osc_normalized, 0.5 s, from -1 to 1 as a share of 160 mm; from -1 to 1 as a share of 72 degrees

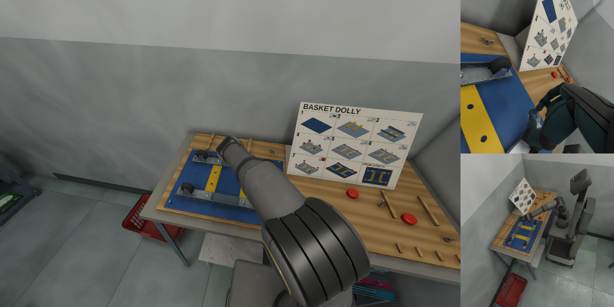R 402 141 980, 0 -2 -100, 33 -94 1, 10, tips 15 23 90, 15 55 92, 5 37 53. Base. Head 11 45. Camera 19 175 1495, 69 14 -71, 19 -98 0

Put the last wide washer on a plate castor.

[-0.223, 0.219, -0.267, -0.003, -0.006, -0.073, 1.00, -0.007, -0.004, 0.006, 0.000, -0.006, -0.001, 0.000, 0.000, 0.000, 0.000, 0.000, 0.000, 0.000, 0.000]
